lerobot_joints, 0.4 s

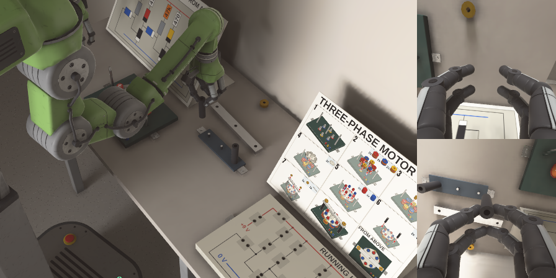R joints 4 -11 65 59 120 148 27, 504 -228 927, 1 0 -100, 3 100 0, 13, tips 18 -13 146, 18 15 146, -18 5 142, -18 -6 142. L joints 11 -15 64 60 127 139 18, 481 277 891, 0 0 -100, 13 99 0, 36, tips 18 26 147, 18 -26 147, -18 -26 147, -18 26 147. Torso joints 740. Base. Camera -352 -910 2005, 52 41 -75, 62 -78 0
{"right_j1.pos": 4.1, "right_j2.pos": -10.8, "right_j3.pos": 65.1, "right_j4.pos": 58.9, "right_j5.pos": 119.6, "right_j6.pos": 148.2, "right_j7.pos": 27.1, "right_grip.pos": 10, "right_thumb_x.pos": 18.2, "right_thumb_y.pos": -13.4, "right_thumb_z.pos": 145.9, "right_index_x.pos": 18.4, "right_index_y.pos": 15.2, "right_index_z.pos": 146.0, "right_middle_x.pos": -18.4, "right_middle_y.pos": 5.2, "right_middle_z.pos": 142.1, "right_ring_x.pos": -18.4, "right_ring_y.pos": -5.6, "right_ring_z.pos": 141.9, "left_j1.pos": 11.4, "left_j2.pos": -15.4, "left_j3.pos": 64.3, "left_j4.pos": 59.6, "left_j5.pos": 126.9, "left_j6.pos": 139.0, "left_j7.pos": 17.7, "left_grip.pos": 29, "left_thumb_x.pos": 18.3, "left_thumb_y.pos": 26.1, "left_thumb_z.pos": 147.0, "left_index_x.pos": 18.4, "left_index_y.pos": -26.1, "left_index_z.pos": 147.1, "left_middle_x.pos": -18.4, "left_middle_y.pos": -26.1, "left_middle_z.pos": 146.8, "left_ring_x.pos": -18.4, "left_ring_y.pos": 25.9, "left_ring_z.pos": 146.5, "t1.pos": 740.2, "forward.pos": 0.0, "left.pos": 0.0, "turn_left.pos": 0.0}

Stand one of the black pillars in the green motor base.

{"right_j1.pos": -13.8, "right_j2.pos": -12.0, "right_j3.pos": 75.7, "right_j4.pos": 54.6, "right_j5.pos": 106.9, "right_j6.pos": 162.7, "right_j7.pos": 33.0, "right_grip.pos": 0, "right_thumb_x.pos": 18.2, "right_thumb_y.pos": 1.6, "right_thumb_z.pos": 139.3, "right_index_x.pos": 18.4, "right_index_y.pos": -6.8, "right_index_z.pos": 136.2, "right_middle_x.pos": -18.4, "right_middle_y.pos": -5.7, "right_middle_z.pos": 137.4, "right_ring_x.pos": -18.4, "right_ring_y.pos": 5.4, "right_ring_z.pos": 137.3, "left_j1.pos": 11.4, "left_j2.pos": -15.3, "left_j3.pos": 64.3, "left_j4.pos": 59.5, "left_j5.pos": 126.9, "left_j6.pos": 138.9, "left_j7.pos": 17.8, "left_grip.pos": 29, "left_thumb_x.pos": 18.3, "left_thumb_y.pos": 26.1, "left_thumb_z.pos": 147.0, "left_index_x.pos": 18.4, "left_index_y.pos": -26.2, "left_index_z.pos": 147.1, "left_middle_x.pos": -18.4, "left_middle_y.pos": -26.2, "left_middle_z.pos": 146.8, "left_ring_x.pos": -18.4, "left_ring_y.pos": 26.0, "left_ring_z.pos": 146.5, "t1.pos": 740.1, "forward.pos": 0.0, "left.pos": -0.1, "turn_left.pos": 0.0}
